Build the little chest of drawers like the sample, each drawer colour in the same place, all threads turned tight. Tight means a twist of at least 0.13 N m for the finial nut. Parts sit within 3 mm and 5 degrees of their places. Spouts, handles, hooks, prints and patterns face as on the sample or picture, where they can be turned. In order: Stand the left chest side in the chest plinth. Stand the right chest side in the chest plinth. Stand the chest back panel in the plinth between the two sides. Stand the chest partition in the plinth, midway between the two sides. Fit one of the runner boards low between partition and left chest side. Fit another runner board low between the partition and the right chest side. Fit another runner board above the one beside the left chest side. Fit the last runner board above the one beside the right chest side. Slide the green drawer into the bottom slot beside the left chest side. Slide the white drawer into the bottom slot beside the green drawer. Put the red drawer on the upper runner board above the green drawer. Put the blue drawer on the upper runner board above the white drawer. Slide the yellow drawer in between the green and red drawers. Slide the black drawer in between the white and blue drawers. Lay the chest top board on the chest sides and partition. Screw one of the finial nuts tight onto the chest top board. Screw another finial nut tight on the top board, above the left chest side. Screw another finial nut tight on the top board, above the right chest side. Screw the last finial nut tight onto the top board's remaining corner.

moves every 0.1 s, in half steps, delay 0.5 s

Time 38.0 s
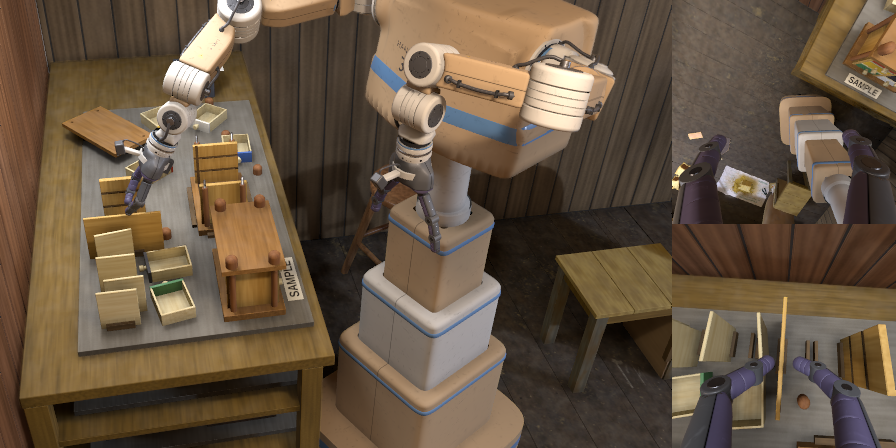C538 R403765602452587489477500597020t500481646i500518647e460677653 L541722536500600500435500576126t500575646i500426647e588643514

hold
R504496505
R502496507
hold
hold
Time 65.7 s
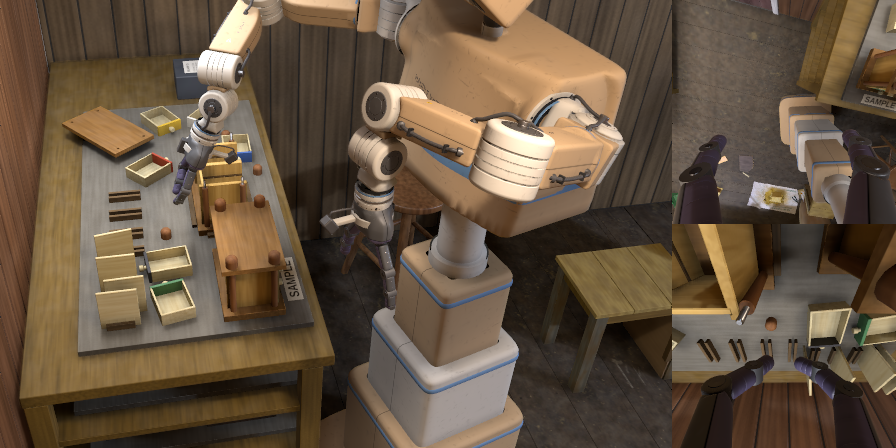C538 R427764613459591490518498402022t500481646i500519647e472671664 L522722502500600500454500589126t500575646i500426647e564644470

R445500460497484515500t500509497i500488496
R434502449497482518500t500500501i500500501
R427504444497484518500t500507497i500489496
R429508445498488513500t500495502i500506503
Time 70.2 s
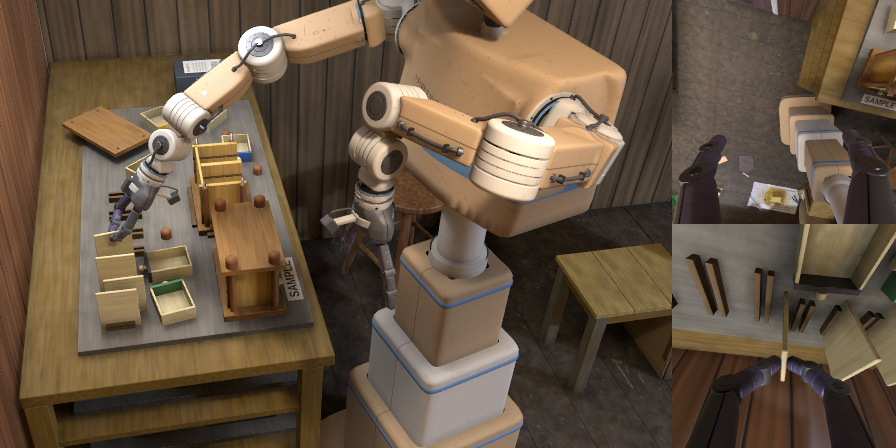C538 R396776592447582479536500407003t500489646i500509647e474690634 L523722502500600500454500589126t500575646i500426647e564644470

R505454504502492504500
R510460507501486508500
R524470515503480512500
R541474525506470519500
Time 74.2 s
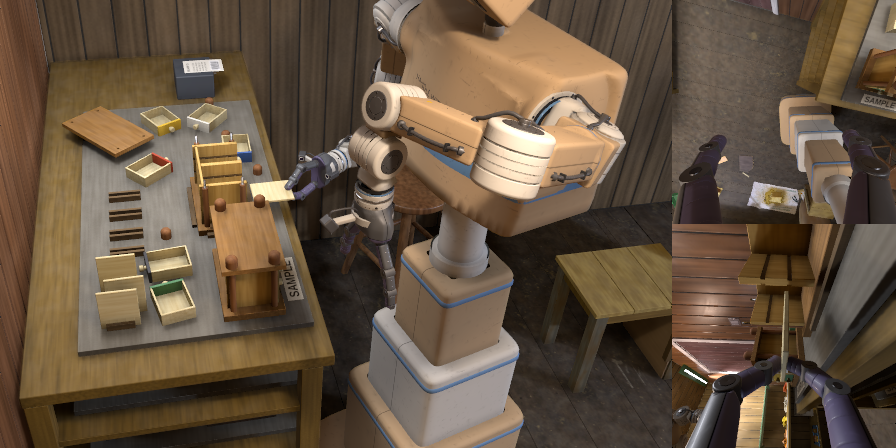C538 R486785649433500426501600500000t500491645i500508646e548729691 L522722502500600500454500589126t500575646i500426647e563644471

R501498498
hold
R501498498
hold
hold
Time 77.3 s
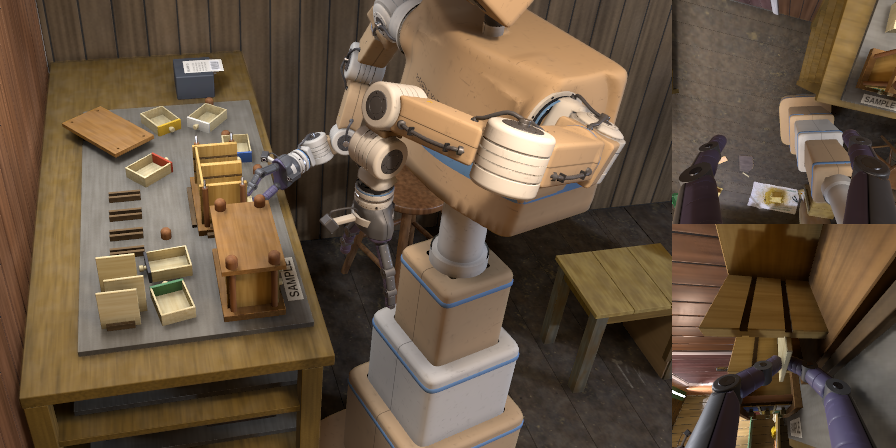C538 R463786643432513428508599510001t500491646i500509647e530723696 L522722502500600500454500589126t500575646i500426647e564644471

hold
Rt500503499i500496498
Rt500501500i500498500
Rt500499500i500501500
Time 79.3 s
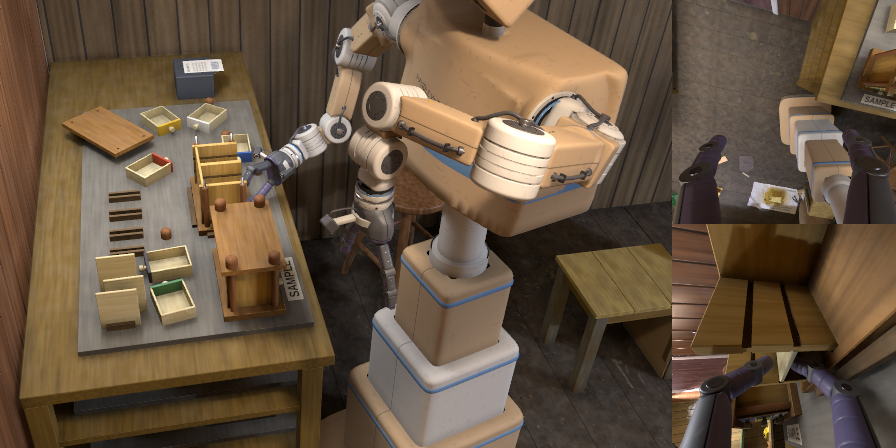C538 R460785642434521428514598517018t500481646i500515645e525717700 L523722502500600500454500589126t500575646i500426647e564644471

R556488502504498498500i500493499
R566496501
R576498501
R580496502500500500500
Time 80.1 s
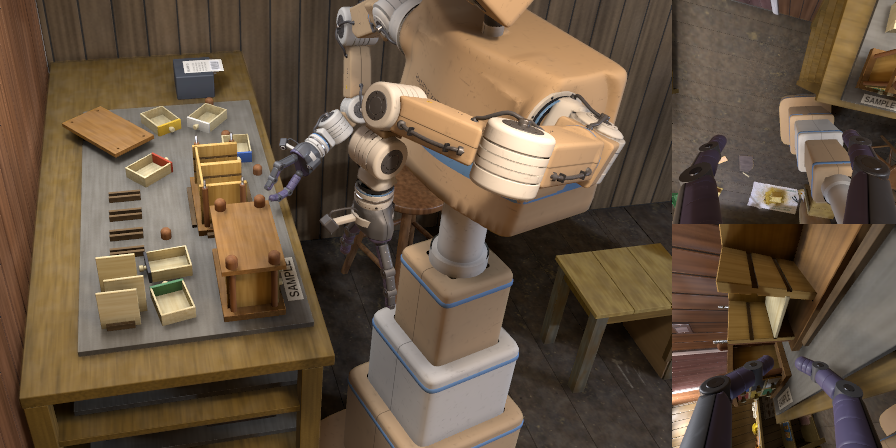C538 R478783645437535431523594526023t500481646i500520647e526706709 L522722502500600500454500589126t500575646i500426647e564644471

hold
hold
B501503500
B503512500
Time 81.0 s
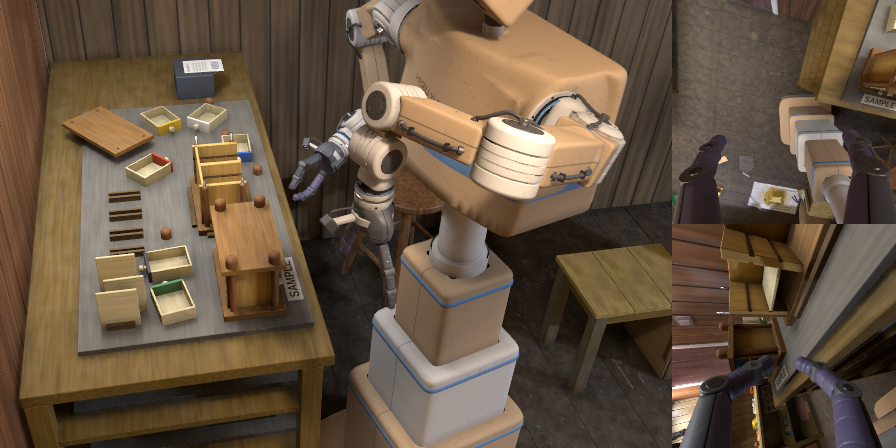C538 R491783645437535431523594526022t500481646i500520647e531706709 L522722502500600500454500589126t500575646i500426647e564644470

B514559499
B514558499
B512552499
B509542500
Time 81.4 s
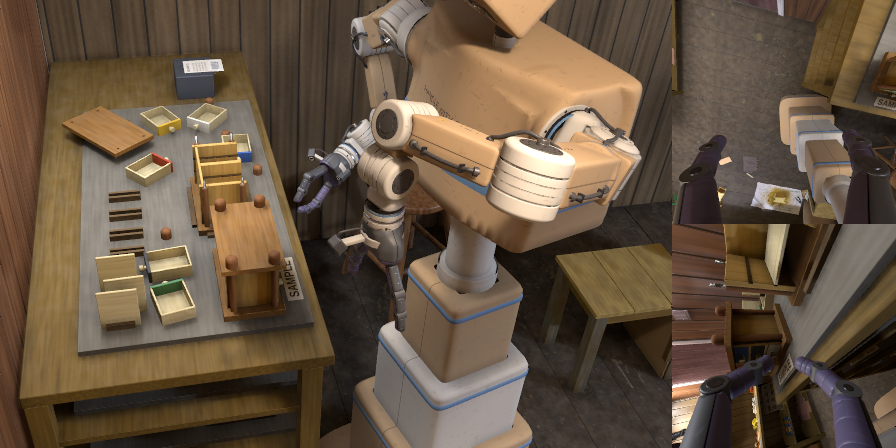C538 R495782630436535431523594526022t500481646i500520647e535706695 L526722487500600500454500589126t500575646i500426647e568644454

B507533500
B505519500
hold
hold
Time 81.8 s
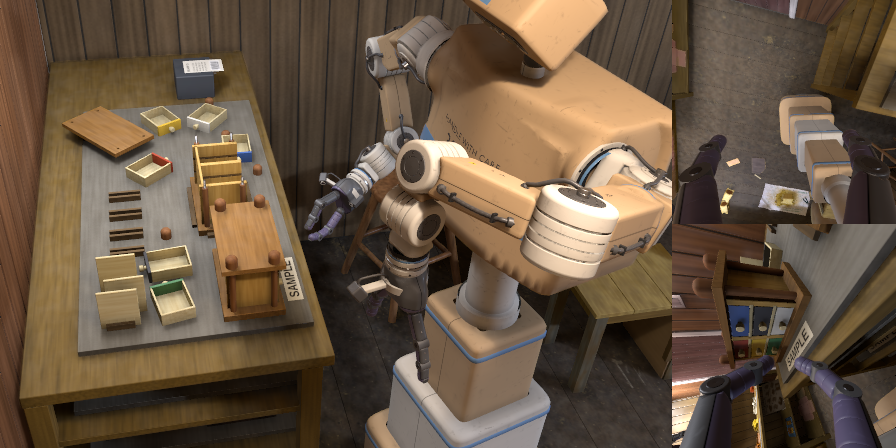C538 R501783604436535432523594526022t500481646i500520647e542706669 L533722461500600500455500589126t500575646i500426647e573644430

hold
R503496500
hold
hold
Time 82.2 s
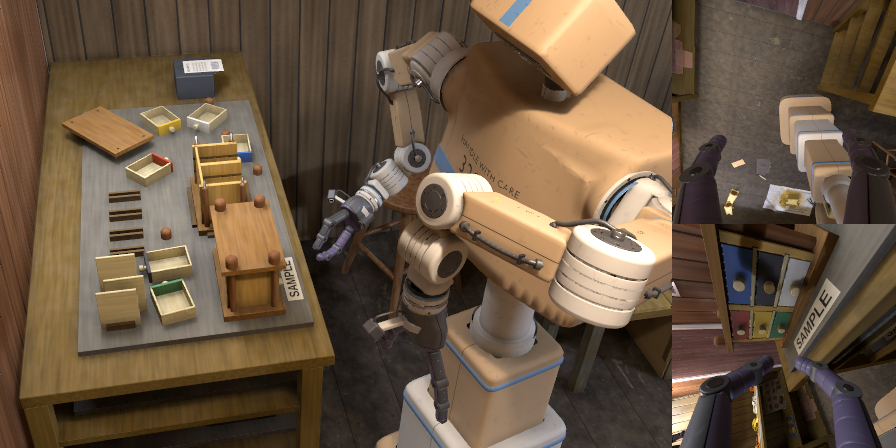C538 R505782589436535432523594526022t500481646i500520647e546706655 L537722446500600500455500589126t500575646i500426647e577644415

hold
hold
hold
hold
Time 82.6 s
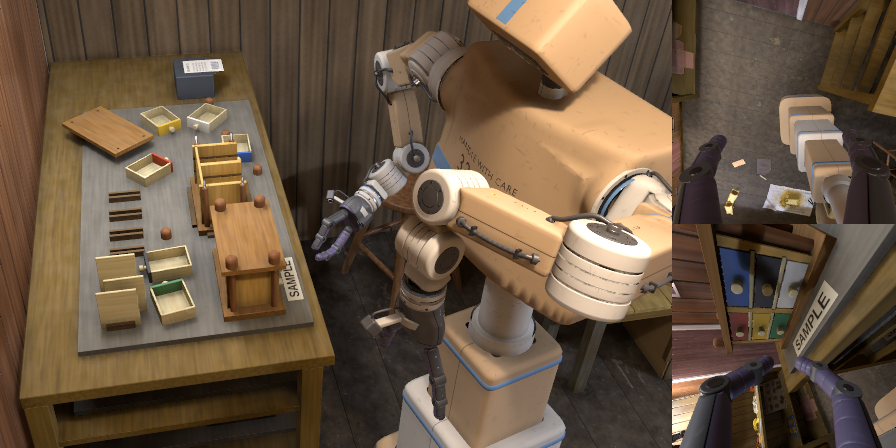C538 R505783591436535432523594526022t500481646i500520647e546706655 L536722448500600500455500589126t500575646i500426647e577644415

R501478498
R500458497
R494432498498502496500
R484410495494506491500
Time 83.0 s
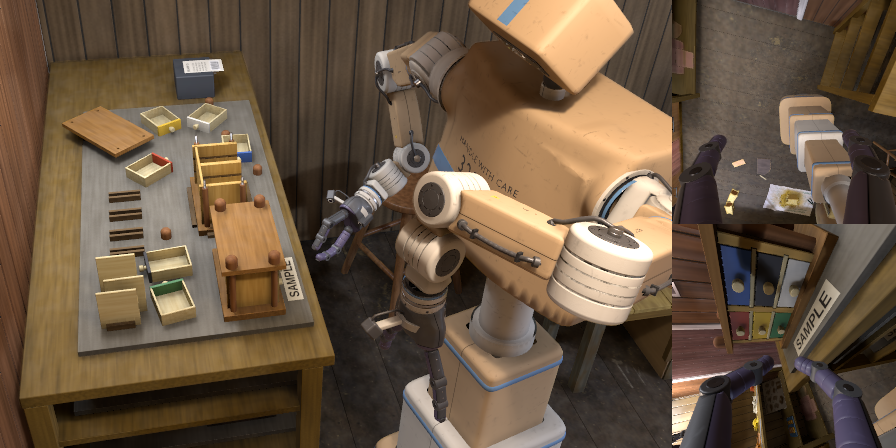C538 R505782590436535432523594526022t500481646i500520647e546706655 L536722447500600500455500589126t500575646i500426647e577644415

R466404492493512482500
R448408489489516474500
R432424485484522468500
R423444483482528464500
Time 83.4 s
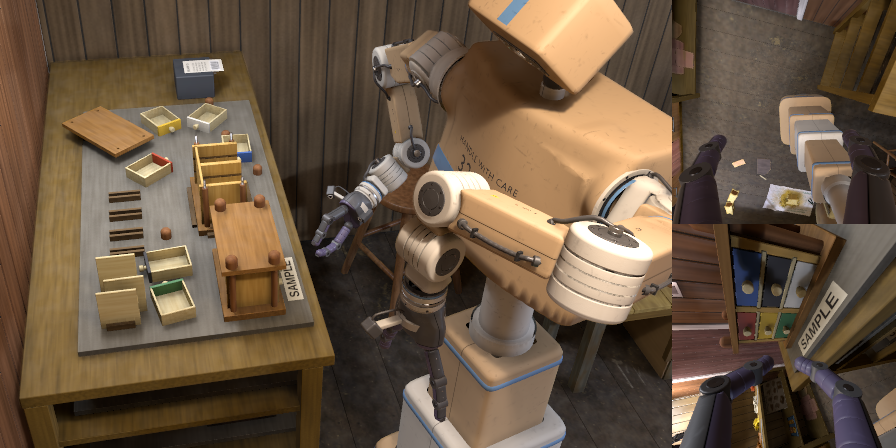C538 R504778590436535432523594526022t500481646i500520647e544703656 L536722447500600500455500589126t500575646i500426647e577644415

R416462483482530464500
R413478483480532463500
R413488483480534463500
R413496483480536463500
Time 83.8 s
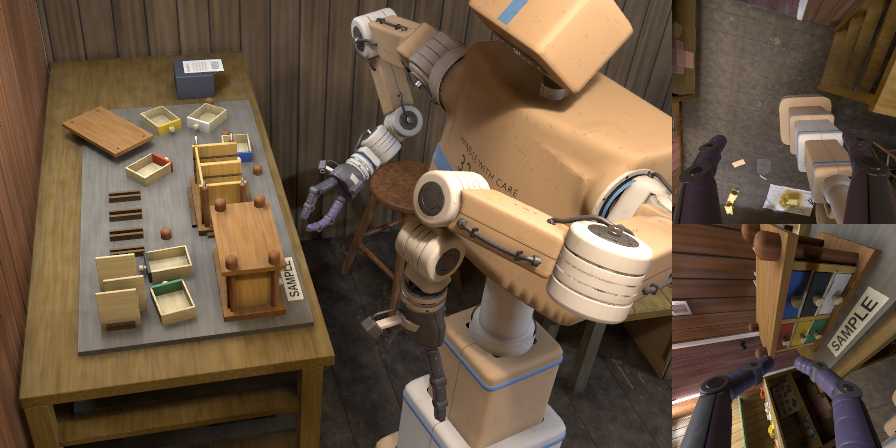C538 R497759589435541435538591519022t500481646i500520647e531685658 L536722447500600500455500589126t500575646i500426647e577644415

R413500483480538463500
R412504485482540464500
R413508486483542465500
R412512488483544465500
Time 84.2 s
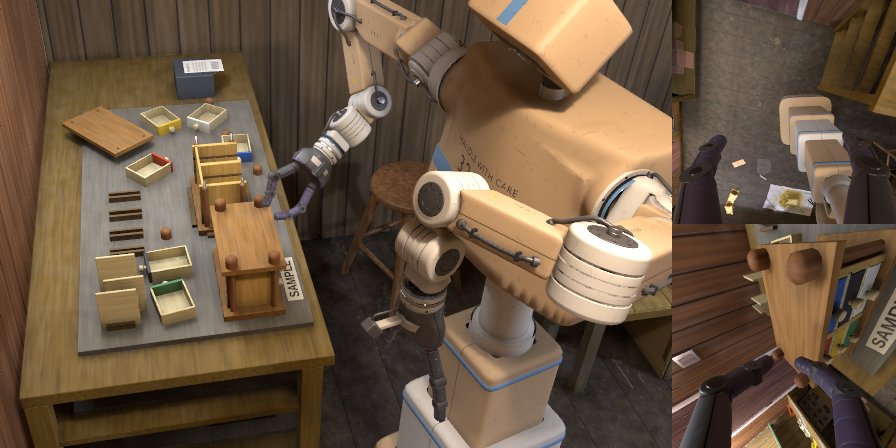C538 R478752585435550443563577496022t500481646i500519647e520671654 L536722447500600500455500589126t500575646i500426647e577644415

R414516489482544467500
R417520484481544469500
R419522482483544470500
R415524480484546471500
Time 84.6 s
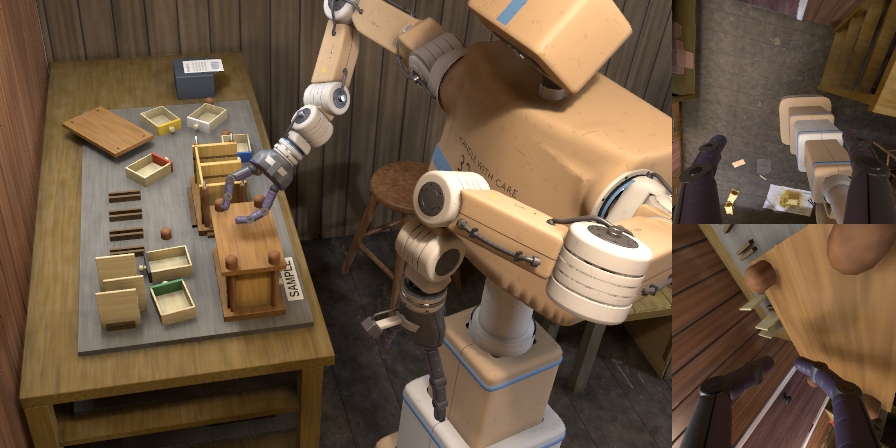C538 R458753582435560453576556466022t500481646i500519647e519672654 L536722447500600500455500589126t500575646i500426647e577644415

R418524480485548474500
R420526481485548477500
R425526484487546481500
R429524488489544484500
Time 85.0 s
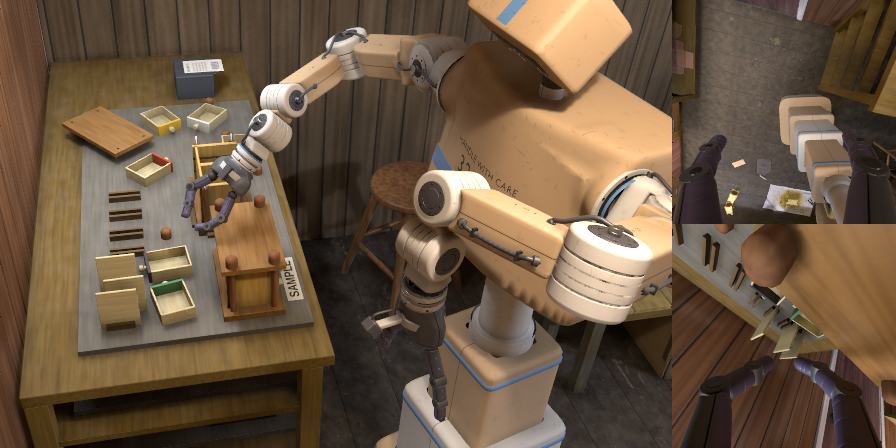C538 R438757580436569465569531435022t500481646i500519647e519698647 L536722447500600500455500589126t500575646i500426647e577644415

R450518490493534490500
R468512496495524494500
R484504501
hold
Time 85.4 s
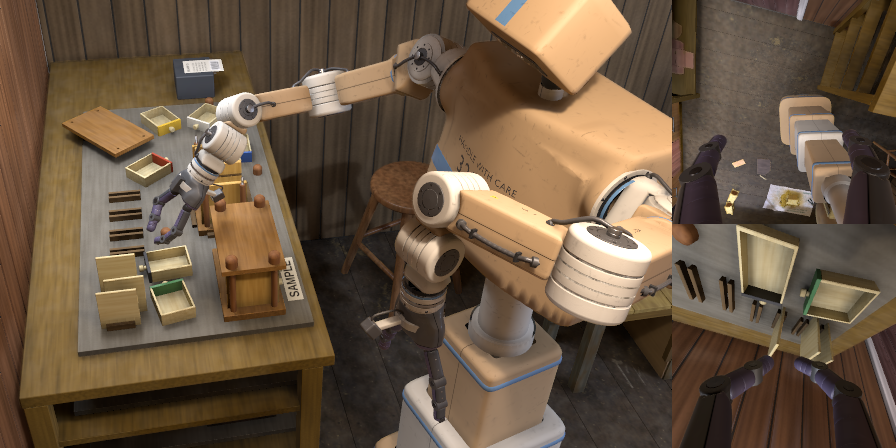C538 R419763576441578477546508412022t500481646i500519647e506709626 L536722447500600500455500589126t500575646i500426647e577644415

hold
hold
hold
hold
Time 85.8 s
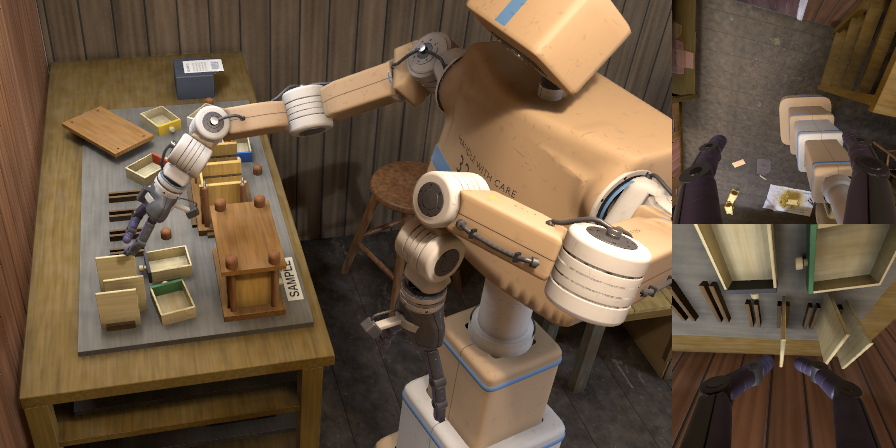C538 R407768573445582485522497403022t500481646i500519647e497708609 L536722447500600500455500589126t500575646i500426647e577644415

R506496499
R507494500
hold
hold
hold
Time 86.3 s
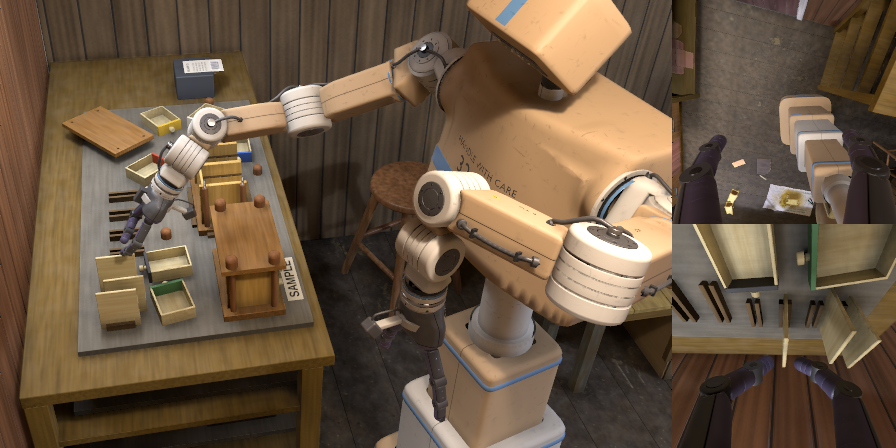C538 R406768574444582486521498402022t500481646i500519647e497708609 L536722447500600500455500589126t500575646i500426647e577644415

R502506497503500500500
R504514495504500501500
R502518497
R500520497502500501500
R500520497
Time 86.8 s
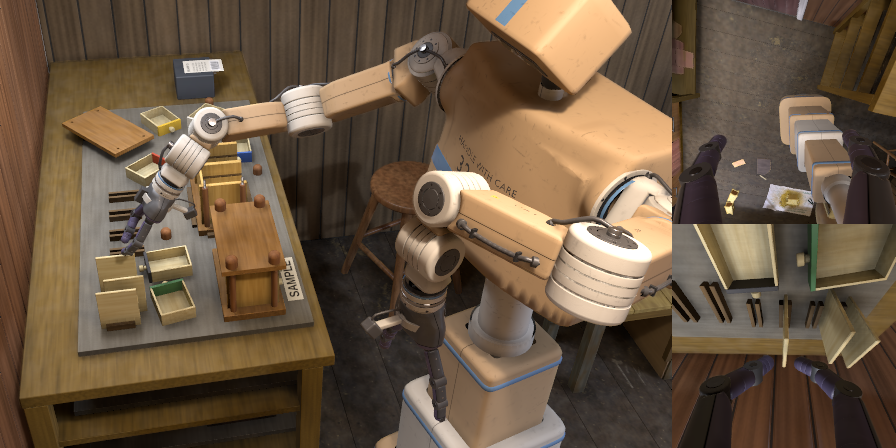C538 R406768574444582486521498402022t500481646i500519647e497708609 L536722447500600500455500589126t500575646i500426647e577644415

R501516498
R503506500
hold
hold
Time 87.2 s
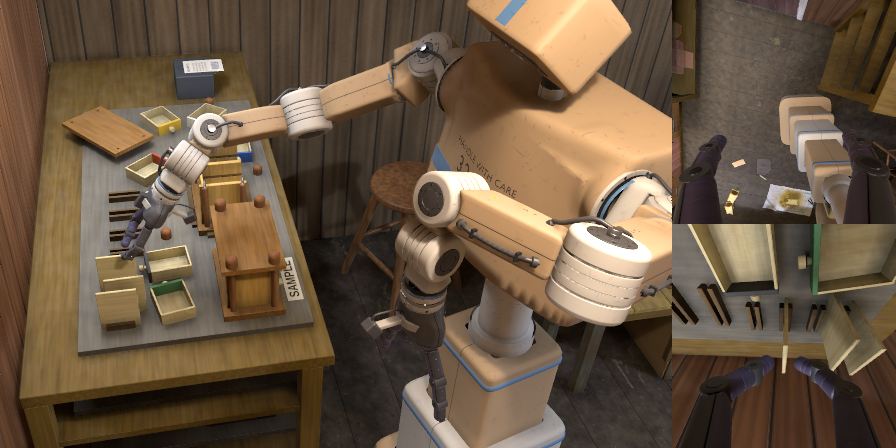C538 R406772573444582488521500402022t500481646i500519647e497709607 L536722447500600500455500589126t500575646i500426647e577644415

Rt500504501i500494500
hold
Rt500504500i500494499
Rt500506500i500494500
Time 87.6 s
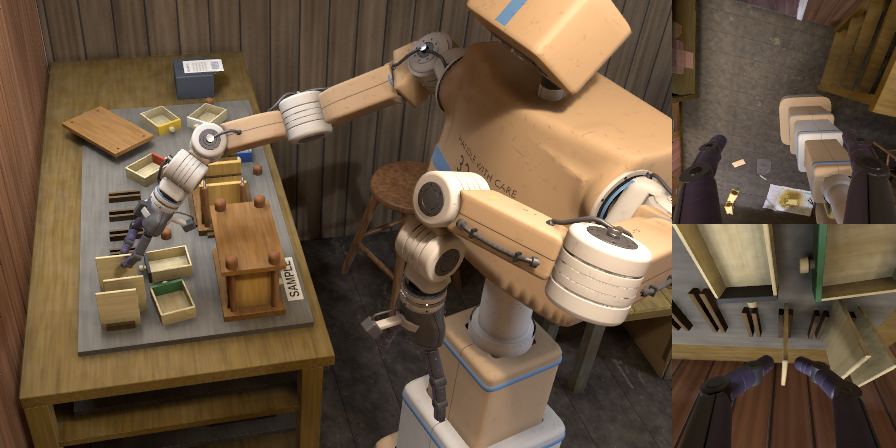C538 R405776573444582488521500402022t500481646i500519647e497709605 L536722447500600500455500589126t500575646i500426647e577644415

Rt500506500i500494500
Rt500505500i500495500
Rt500506500i500494500
Rt500501499i500498499
Rt500506497i500490495
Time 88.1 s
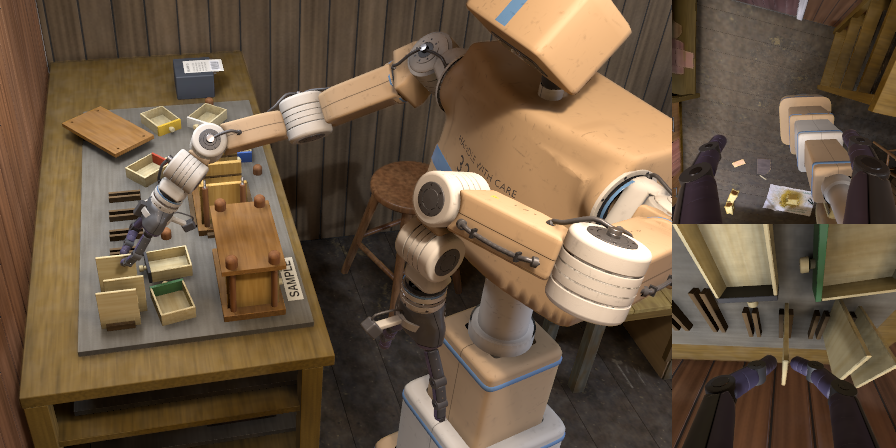C538 R405776573444582488521500402014t500484646i500514647e497709605 L536722447500600500455500589126t500575646i500426647e577644415

Rt500511494i500482490
R504492498t500516492i500478488
R504478498
R504462501t500514493
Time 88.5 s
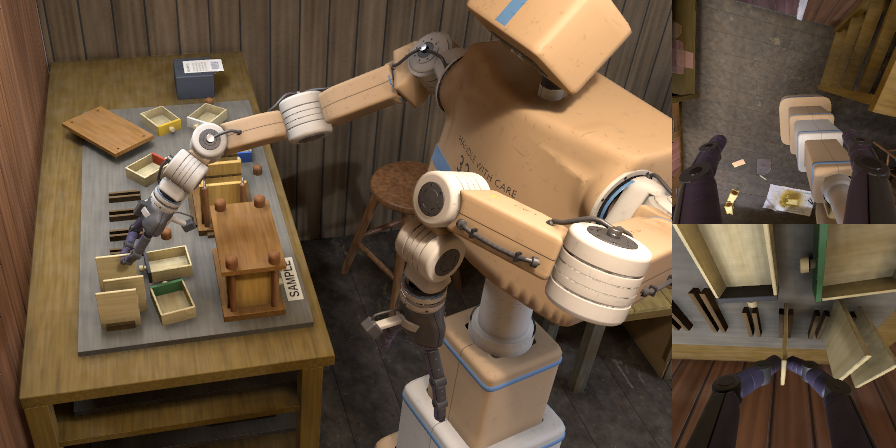C538 R405776573444582488521500402003t500490647i500510647e497709605 L536722447500600500455500589126t500575646i500426647e577644415

R506454499499504502500
R506454502498508503500
R516460512496514505500
R529466524492518507500
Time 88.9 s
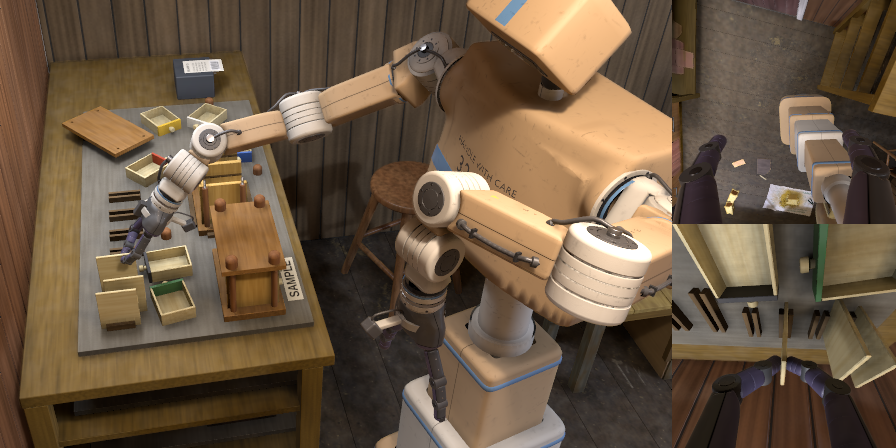C538 R405776573444582488521500402000t500491646i500508646e497709605 L536722447500600500455500589126t500575646i500426647e577644415

R545464543489526512500
R559460558485534517500
R564458565481538519500
R567458567479538519500
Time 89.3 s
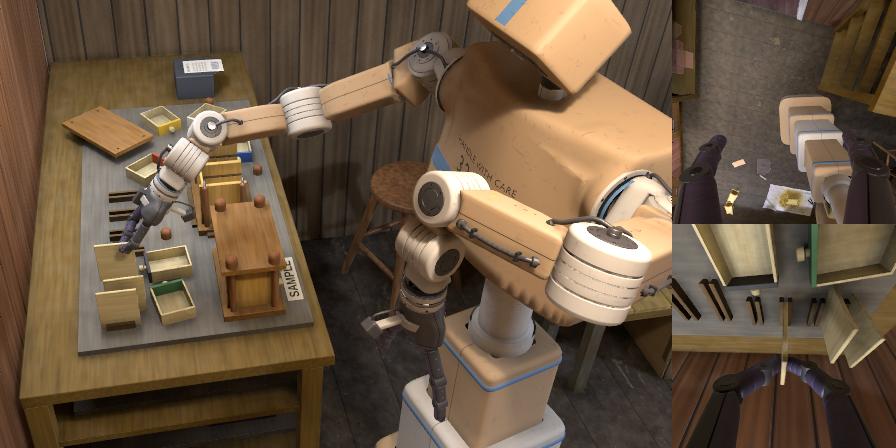C538 R405767573443581489518499402000t500491645i500508646e497708608 L536722447500600500455500589126t500575646i500426647e577644415

R566458569477538521500
R565460573479538522500
R563464576478536523500
R559468578475534524500e574458575
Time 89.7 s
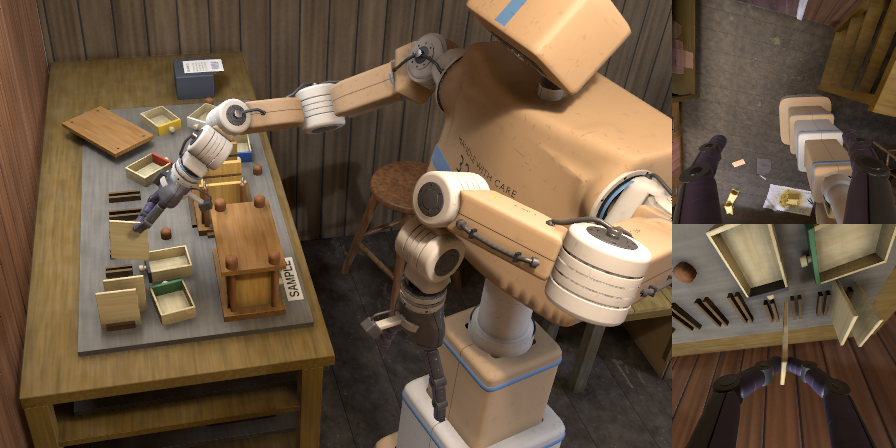C538 R414760583434575495499492400000t500491645i500508646e506713622 L536722447500600500455500589126t500575646i500426647e577644415

R557472582474532525500e575452567
R553476584473532527500e572460551
R548482590471532529500e578484533
R544486599473530530500
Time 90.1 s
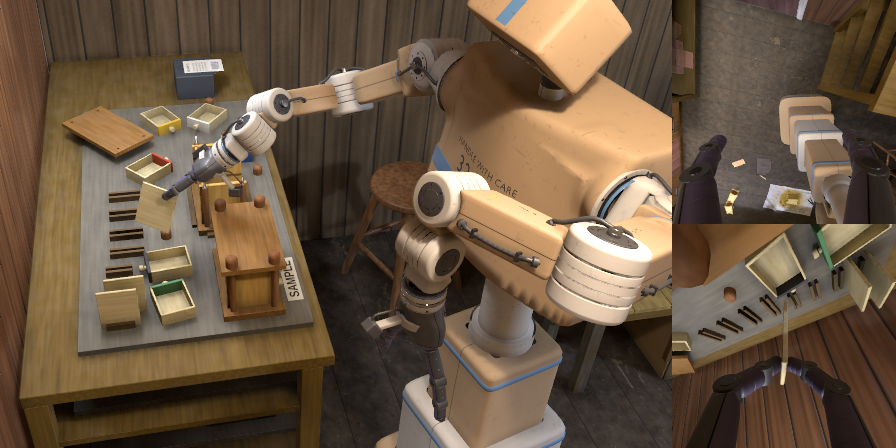C538 R428751598423564504474474407000t500491645i500508646e521712640 L536722447500600500455500589126t500575646i500426647e577644415

R541490600475528531500
R542496601473528533500
R552498598471528533500
R562500588471526533500
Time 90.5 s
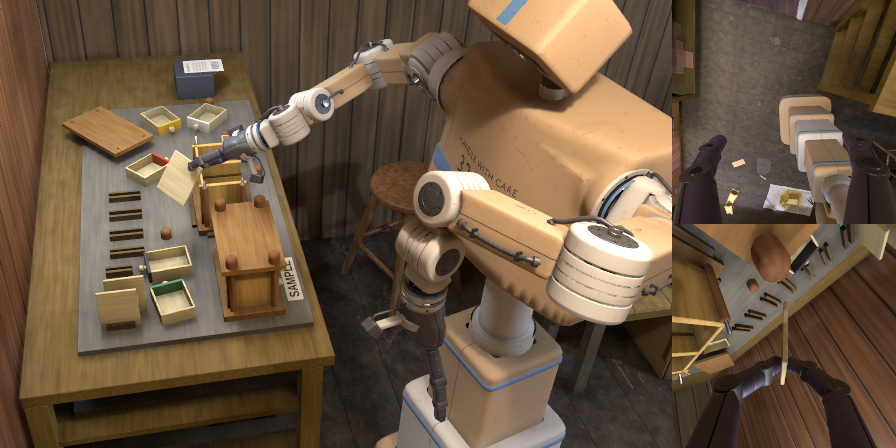C538 R439745615415551511460451422000t500491645i500508646e537702654 L536722447500600500455500589126t500575646i500426647e577644415

R574500575471522536500e585522476
R583500563471520536500e580518472
R588500552471518536500
R594506547471516536500
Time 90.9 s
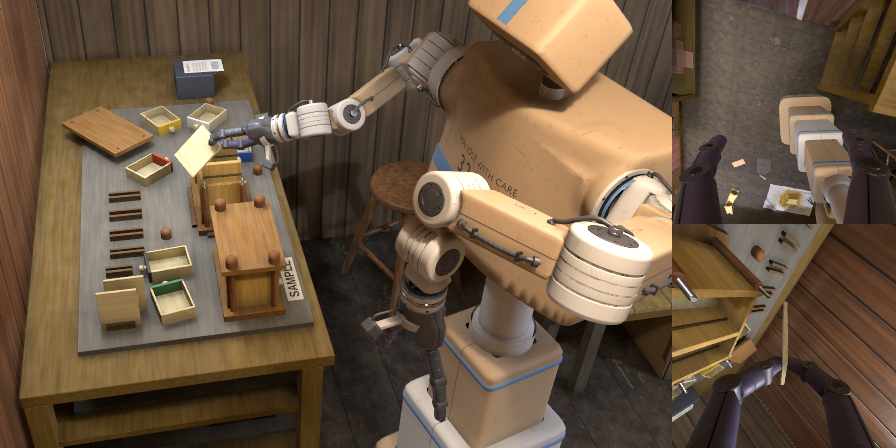C538 R448744635409536520459428444000t500491645i500508646e556705656 L536722447500600500455500589126t500575646i500426647e577644415

R592518538472512534500
R586536536475510531500
R569556528479508525500
R549576518486504519500
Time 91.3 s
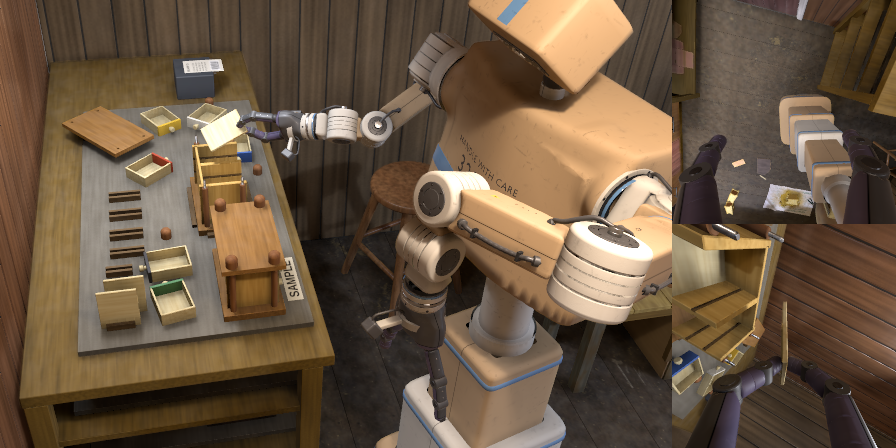C538 R463744652406519529472409469000t500491645i500508646e575708652 L536722447500600500455500589126t500575646i500426647e577644415

R527596507492502511500
R512610504
R502604501
R497590500
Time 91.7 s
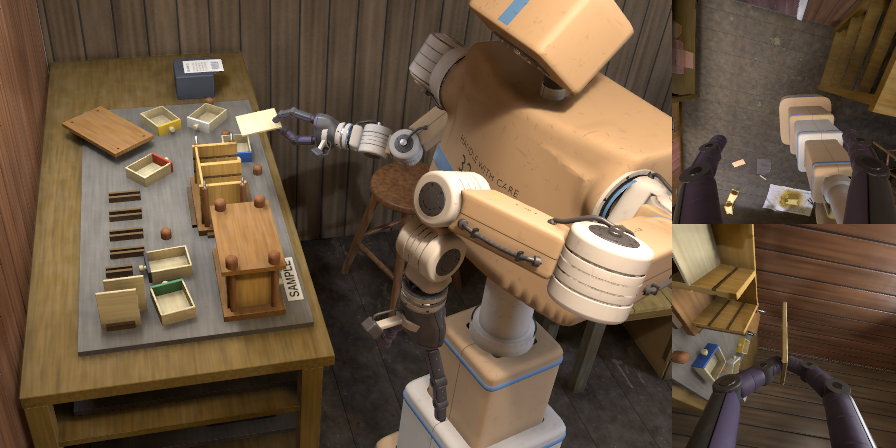C538 R482748662407502536494401491000t500491645i500508646e590713642 L536722447500600500455500589126t500575646i500426647e577644415

R494564498
R488540496
R478522496
R474514495
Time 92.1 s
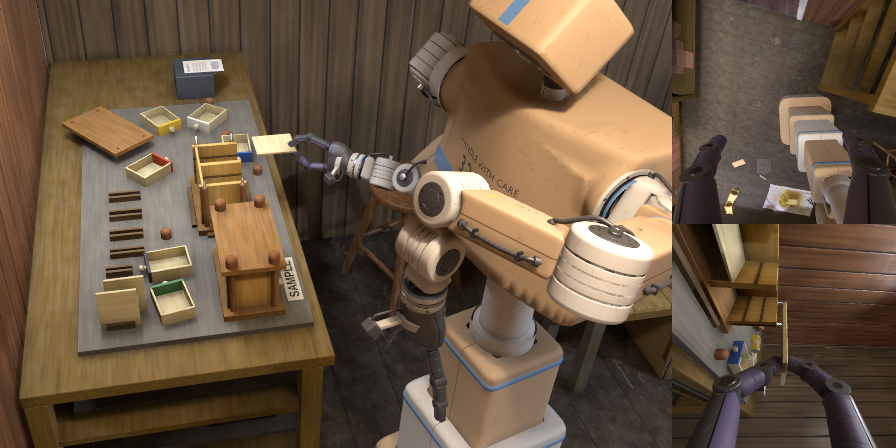C538 R489768664408496538504400498000t500491645i500508646e587727629 L536722447500600500455500589126t500575646i500426647e577644415

R482504497
hold
hold
hold
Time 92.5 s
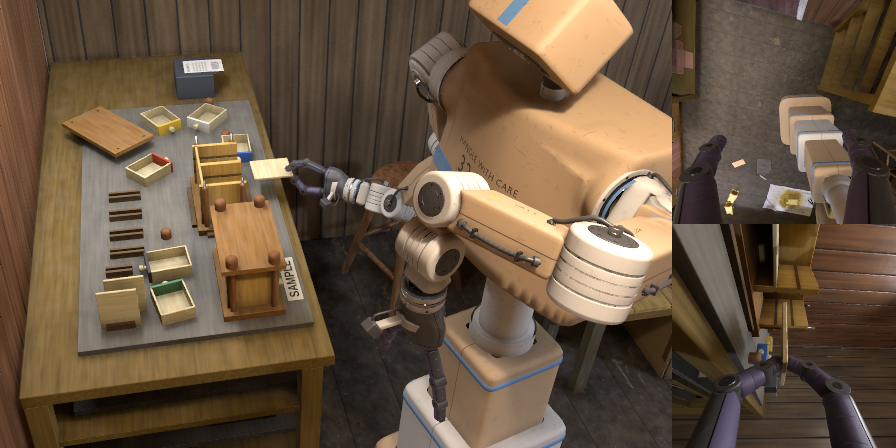C538 R486783664408496538504400498000t500491645i500508646e575736620 L536722447500600500455500589126t500575646i500426647e577644415

R497500498500502500500
R490502497
R488500496498504499500
R490498497
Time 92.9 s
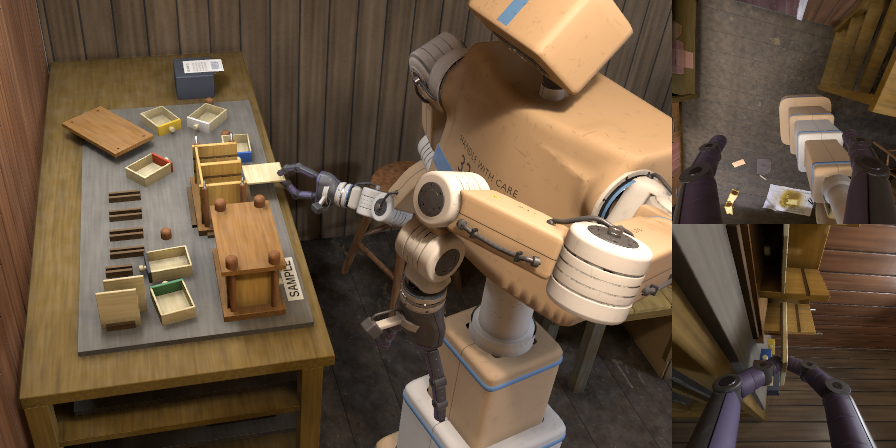C538 R482785663408496538503400498000t500491645i500508646e570738618 L536722447500600500455500589126t500575646i500426647e577644415

R492498497
R494496498
R496496499
hold
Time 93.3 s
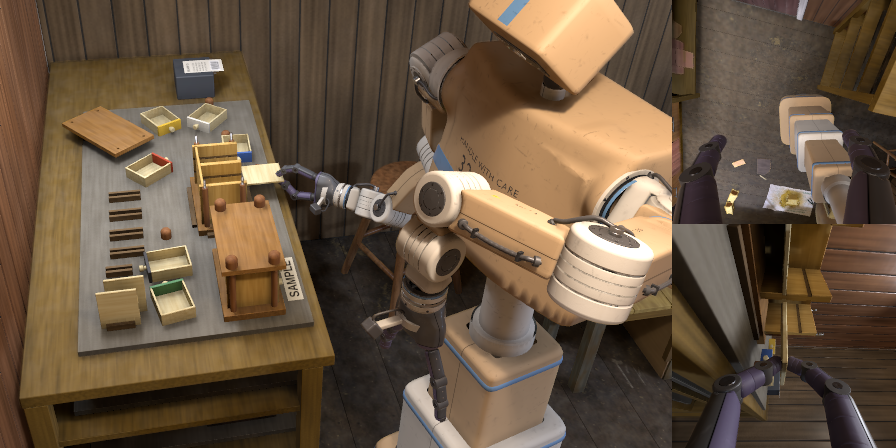C538 R481786663408497539503400498000t500491645i500508646e569738618 L536722447500600500455500589126t500575646i500426647e577644415

hold
hold
R506496502
R513496502
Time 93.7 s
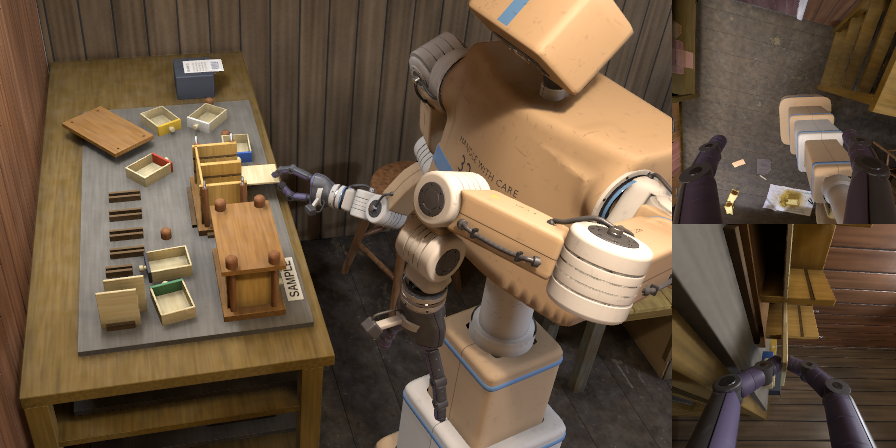C538 R479786662409498540502400499000t500492645i500508646e568739618 L536722447500600500455500589126t500575646i500426647e577644415

R518496503
R518496503
R512496501
hold
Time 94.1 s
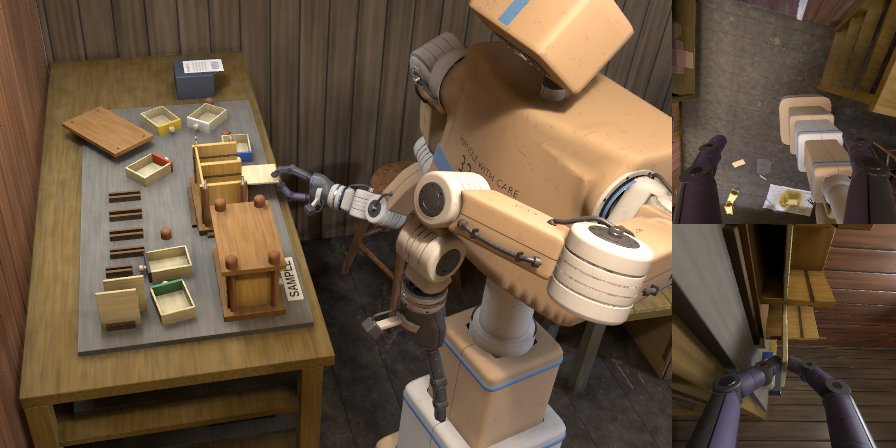C538 R478786662409498540502400499000t500492645i500508646e568739618 L536722447500600500455500589126t500575646i500426647e577644415

hold
hold
hold
hold
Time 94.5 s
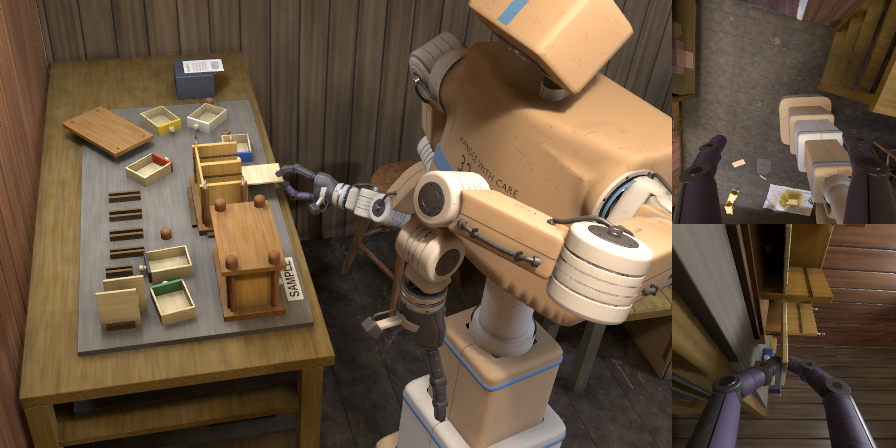C538 R481786663409498540502400499000t500492645i500508646e570738618 L536722447500600500455500589126t500575646i500426647e577644415

hold
hold
R496498502502498501500
R494498505
R496498502500498503500
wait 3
R498496499
